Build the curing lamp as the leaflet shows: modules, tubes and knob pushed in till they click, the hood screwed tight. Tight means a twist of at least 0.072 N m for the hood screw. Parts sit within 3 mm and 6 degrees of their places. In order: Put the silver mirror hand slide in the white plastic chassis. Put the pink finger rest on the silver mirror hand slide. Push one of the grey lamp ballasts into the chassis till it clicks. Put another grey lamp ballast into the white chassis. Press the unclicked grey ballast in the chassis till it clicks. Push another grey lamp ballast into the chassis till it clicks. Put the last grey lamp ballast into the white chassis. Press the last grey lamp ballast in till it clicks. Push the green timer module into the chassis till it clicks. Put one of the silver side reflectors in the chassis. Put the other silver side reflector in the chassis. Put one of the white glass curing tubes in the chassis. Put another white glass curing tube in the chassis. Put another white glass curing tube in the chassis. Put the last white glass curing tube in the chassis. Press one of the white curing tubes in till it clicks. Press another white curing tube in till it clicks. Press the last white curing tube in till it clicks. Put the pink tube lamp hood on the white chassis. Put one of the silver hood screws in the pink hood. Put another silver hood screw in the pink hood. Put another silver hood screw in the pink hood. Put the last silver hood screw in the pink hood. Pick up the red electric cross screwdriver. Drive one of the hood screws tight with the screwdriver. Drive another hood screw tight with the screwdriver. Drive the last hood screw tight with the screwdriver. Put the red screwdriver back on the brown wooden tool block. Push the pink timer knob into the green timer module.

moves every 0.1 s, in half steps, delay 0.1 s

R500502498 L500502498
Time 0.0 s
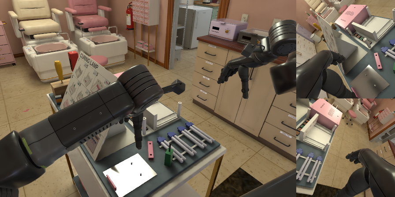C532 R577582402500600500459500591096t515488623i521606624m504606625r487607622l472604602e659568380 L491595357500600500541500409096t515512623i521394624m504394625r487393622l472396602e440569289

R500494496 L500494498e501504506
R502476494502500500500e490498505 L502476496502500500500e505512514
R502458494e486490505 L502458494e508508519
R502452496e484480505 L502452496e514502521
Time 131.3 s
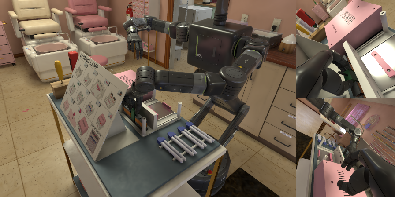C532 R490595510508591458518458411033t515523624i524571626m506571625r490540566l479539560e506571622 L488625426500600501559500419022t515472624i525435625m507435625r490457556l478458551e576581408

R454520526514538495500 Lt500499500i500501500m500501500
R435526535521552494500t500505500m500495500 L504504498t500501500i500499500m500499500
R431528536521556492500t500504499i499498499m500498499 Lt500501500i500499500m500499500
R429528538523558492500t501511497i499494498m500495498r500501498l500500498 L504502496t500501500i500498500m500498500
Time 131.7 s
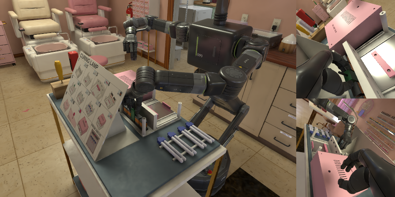C532 R481599515503594465497465406023t515528624i524565626m506566625r490540566l479539560e508570624 L488625426500600501559500419025t515474624i525434625m508434625r490457556l478458551e576581408

R429530538523558494500t500501500i500499500m500499500r500500499l500499500 L502492498t500502500i500498500m500498500
R427530538523558494500t500505499i500497500m500497500r500500498l500500499 L502472498t500507500i500494500m499494500r500500503l501502502e498480500
R427530538523558492500t501510497i499495499m500495499r500500497l501500497 L504448498t500505500i499494500m499494500r500501504l501502503e498468498
R426530540523558492500t499496501i500502501m500501501r500500501l500500501 L512426497t500502500i499498500m499498500r500502507l501502506e507464493
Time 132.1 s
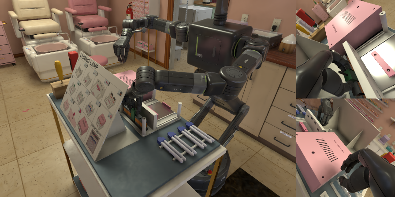C532 R466605523498598480457481412015t516533623i524562625m506563625r490540565l478539559e509569625 L488623426501600501559500419032t515477624i525430625m507430625r490458557l478459552e576580408

R429530538523556494500t499492502l500500502 L525418494504496502500e520468482
R439524533520550496500i501505501l500500502 L552420484505492506500r500500503l500500503e558474459
R454518524516538495500 L580430477507488509500r500500502l500500502e591484443
R475508512510522497500 L597438472509486511500r500500502e605496443
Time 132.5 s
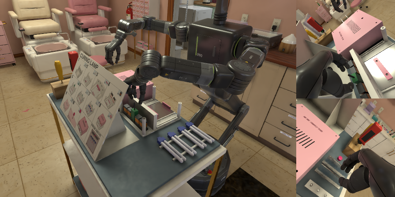C532 R451612532499600495426496433019t515530624i524564626m506564625r490540566l478539559e504571621 L493608425498600502561503421036t515479624i524428625m506428625r490459563l479461557e582573403

R494502503 L597442472511486511500l501500502e608496453
L601456472511486511500r500500502
L605468473511484511500
L609486469511484511500
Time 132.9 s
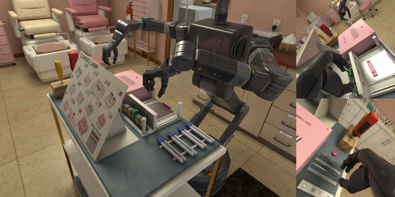C532 R447613533500600500420500441020t515529624i524564625m506564625r490540566l479539559e502572619 L512596419490599508568513428036t515479624i524428625m506428625r490459566l479461560e606573393

L611494467513484513500
L611500467513484513500
L611500469511484511500e641502514
L611500469511484511500e638492526
